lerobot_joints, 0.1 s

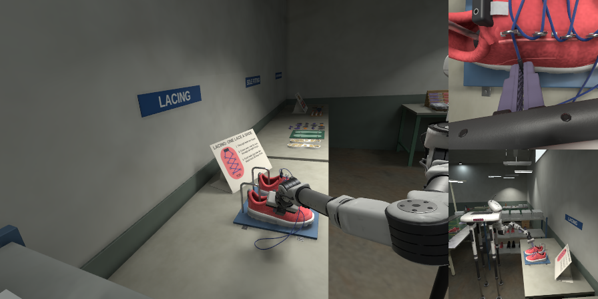R joints -69 92 105 119 86 36 -140, 721 -53 98, 32 -57 -75, -95 -18 -27, 4. Torso joints 676. Base. Camera 564 745 639, 40 -86 -32, -92 -39 -9
{"j1.pos": -68.7, "j2.pos": 91.6, "j3.pos": 105.0, "j4.pos": 119.2, "j5.pos": 85.6, "j6.pos": 36.0, "j7.pos": -140.0, "grip.pos": 3, "t1.pos": 675.8, "forward.pos": 0.0, "left.pos": 0.0, "turn_left.pos": 0.0}

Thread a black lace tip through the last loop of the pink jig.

{"j1.pos": -68.9, "j2.pos": 91.3, "j3.pos": 105.1, "j4.pos": 119.1, "j5.pos": 85.2, "j6.pos": 35.9, "j7.pos": -139.7, "grip.pos": 17, "t1.pos": 675.8, "forward.pos": -0.1, "left.pos": -0.2, "turn_left.pos": 0.0}
